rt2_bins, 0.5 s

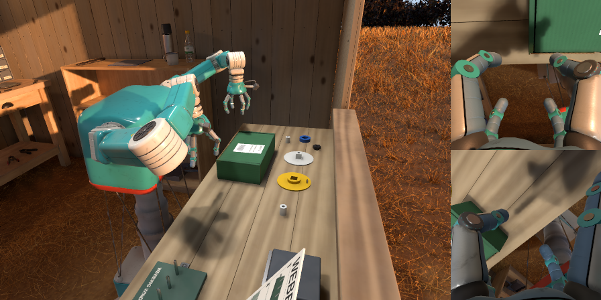R 321 -179 989, 19 -3 -98, -97 14 -20, 60, tips 0 -37 123, 92 0 112, 0 37 123, -94 0 111. L 367 264 986, 0 1 -100, 57 -82 -1, 79, tips 0 46 123, 47 0 123, 0 -46 123, -46 0 123. Base. Camera 540 -960 1401, -17 88 -45, 98 17 -5

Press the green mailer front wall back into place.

1 128 128 128 128 128 128 133 128 128 128 128 128 128 128 128 128 128 128 128 128 128 128 128 128 128 94 128 128 128 128 128 128 128 128 128 128 128 128 128 128 128
